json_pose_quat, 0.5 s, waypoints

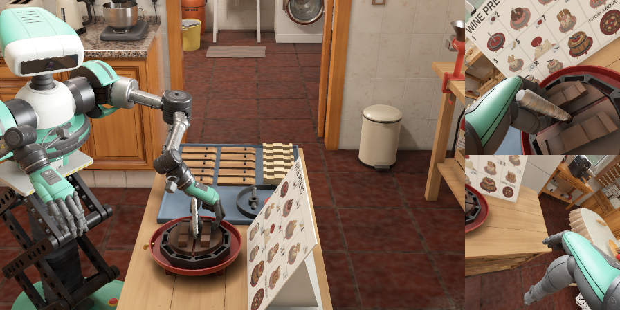R 515 -303 269, 0 0 -100, 100 0 0, 96, tips 15 -12 123, 21 106 124, 4 106 125, -13 107 122, -28 104 102. L 631 78 94, 3 -3 -100, -81 -59 -1, 22, tips 14 -29 124, 24 -66 125, 6 -66 125, -11 -43 56, -22 -42 51. Base. Camera 1516 -970 1030, -53 71 -46, 80 60 0
{"right": {"position": [0.515, -0.303, 0.269], "rotation": [0.001, -0.709, -0.706, 0.002], "gripper": 0.096, "thumb": [0.015, -0.012, 0.123], "index": [0.021, 0.106, 0.124], "middle": [0.004, 0.106, 0.125], "ring": [-0.013, 0.107, 0.122], "little": [-0.028, 0.104, 0.102]}, "left": {"position": [0.631, 0.078, 0.094], "rotation": [0.006, 0.891, -0.453, 0.019], "gripper": 0.022, "thumb": [0.014, -0.029, 0.124], "index": [0.024, -0.066, 0.125], "middle": [0.006, -0.066, 0.125], "ring": [-0.011, -0.043, 0.056], "little": [-0.022, -0.042, 0.051]}, "base": [0.000, 0.000, 0.000]}

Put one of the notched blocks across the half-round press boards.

{"left": {"position": [0.627, 0.118, 0.121], "rotation": [0.004, 0.879, -0.476, 0.014], "gripper": 0.029, "thumb": [0.014, -0.024, 0.124], "index": [0.024, -0.068, 0.125], "middle": [0.006, -0.070, 0.125], "ring": [-0.011, -0.041, 0.062], "little": [-0.021, -0.040, 0.056]}}
